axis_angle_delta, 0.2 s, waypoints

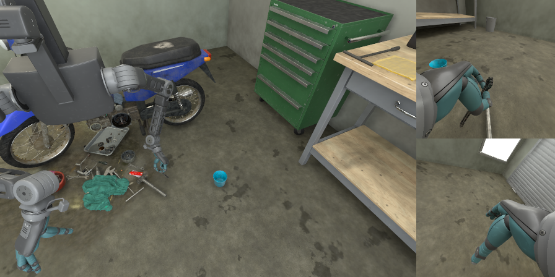R 633 -68 683, 0 10 -99, 67 -74 -7, 96, tips 15 -12 123, 21 106 124, 4 106 125, -13 107 122. L 122 278 229, 43 -44 -79, -67 -74 4, 0, tips 19 -35 106, 19 -55 108, 7 -45 63, -10 -43 56. Base. Camera 986 303 1370, -66 24 -72, 35 94 0

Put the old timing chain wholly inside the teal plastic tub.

right position: 0.0 0.0 0.1; rotation: -0.92 -0.38 0.07 0.4
left position: 1.8 1.4 3.4; rotation: -0.37 -0.92 -0.13 0.6; thumb: 0.1 -0.5 -0.2; index: 0.0 0.5 -0.3; middle: 0.0 0.0 0.0; ring: 0.0 0.0 0.0
base: 0.0 0.1 0.0
